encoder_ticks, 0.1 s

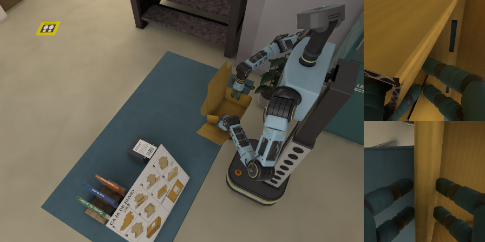R joints 30 41 -69 116 44 -83 -22, 330 -104 826, 1 9 -100, 2 100 9, 21, tips 19 -19 129, 19 18 129, -19 17 129, -19 -18 129. L joints -14 45 -35 123 27 -51 -49, 331 116 812, 34 -41 -84, 17 91 -38, 0, tips 18 4 129, 19 -10 131, -19 -9 132, -19 6 131. Torso joints 776. Base. Camera 108 932 2121, 29 -46 -84, -88 -48 -4
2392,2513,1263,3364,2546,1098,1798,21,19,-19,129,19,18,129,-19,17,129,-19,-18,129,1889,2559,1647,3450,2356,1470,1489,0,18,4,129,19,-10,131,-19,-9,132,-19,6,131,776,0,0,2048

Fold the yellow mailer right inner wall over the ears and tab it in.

2356,2576,1294,3373,2599,1209,1740,3,19,-14,128,19,8,127,-19,8,126,-19,-8,127,1886,2563,1645,3446,2359,1490,1478,0,19,-12,120,18,29,101,-20,31,99,-20,-28,107,776,0,0,2048
